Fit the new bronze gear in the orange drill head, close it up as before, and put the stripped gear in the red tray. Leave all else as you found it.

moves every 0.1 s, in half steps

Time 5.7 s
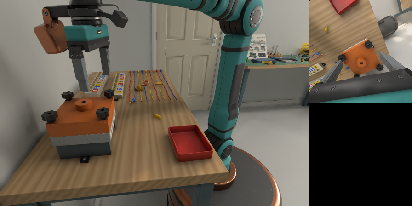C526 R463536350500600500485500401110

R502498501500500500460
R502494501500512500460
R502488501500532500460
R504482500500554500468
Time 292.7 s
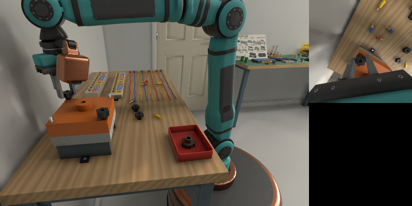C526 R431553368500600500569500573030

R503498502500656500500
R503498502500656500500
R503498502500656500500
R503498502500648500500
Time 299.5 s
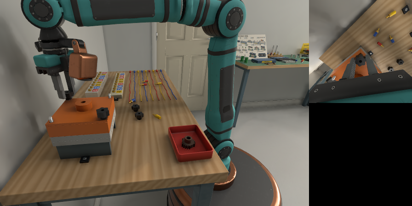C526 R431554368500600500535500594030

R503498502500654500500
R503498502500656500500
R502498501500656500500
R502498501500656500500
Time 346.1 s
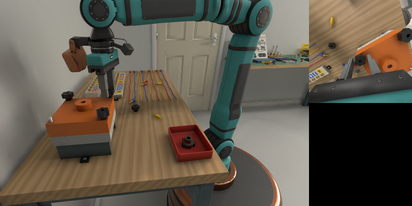C526 R462554371500600500491500400040

R502498501500344500500
R502498501498344499500
R503498502498344499500
R503498502498344499500
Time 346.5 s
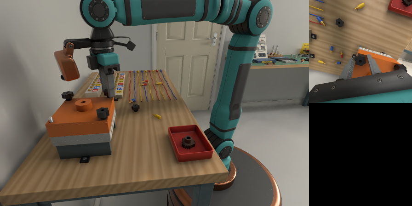C526 R462554371500600500567500426040

R502498501500344500500
R502498501500344500500
R502498501500344500500
R502498501500344500500
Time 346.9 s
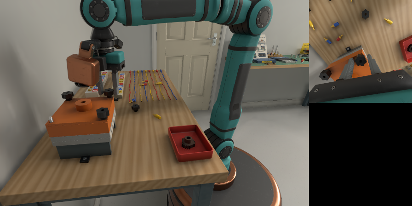C526 R462554371500600500600500498040

R502496501500344500500
R502496501500344500500
R502496501501344498500
R502498501501342498500
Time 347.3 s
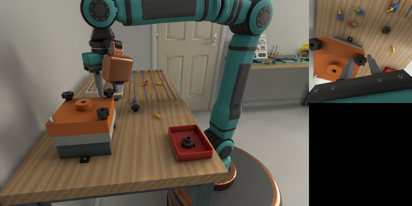C526 R462554371499600500569500572040

R502498501501342498500
R502498501500350500500
R503498502500390500500
R503498502500434500500
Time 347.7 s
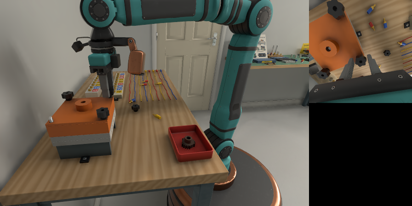C526 R462554371500600500498500600040

hold
hold
hold
hold
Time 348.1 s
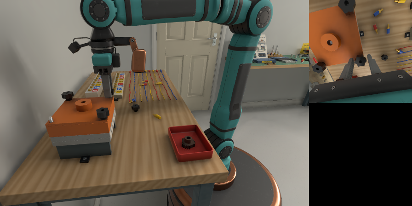C526 R463554372500600500486500599040

R502498501500546500460
R502498501500592500500
R502498501500632500500
R502498501500648500500
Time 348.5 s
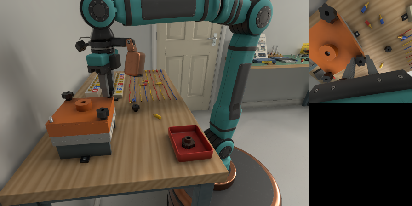C526 R463554372500600500529500596030

R502498501499654502500
R502498501499656502500
R502498501499658502500
R502498501499658502500
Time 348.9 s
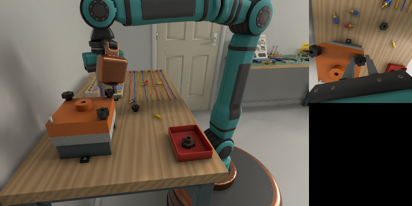C526 R463554372500600500590500544030

R500498500499658502500
R500498500500656500500
R500498500500656500500
R500498500502656501500
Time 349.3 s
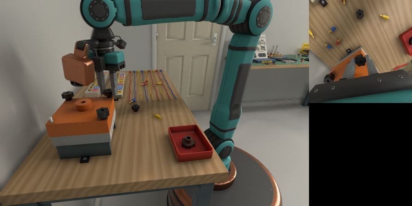C526 R463554372500600500593499464030

R500498500502656501500
R500498500502656501500
R500498500502656501500
R500498500502658501500
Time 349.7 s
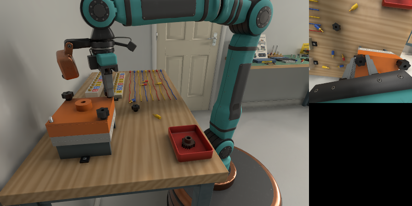C526 R463554372501600500537500407030

R500498500502658501500
R500498500502658501500
R500498500502656501500
R500498500502656501500
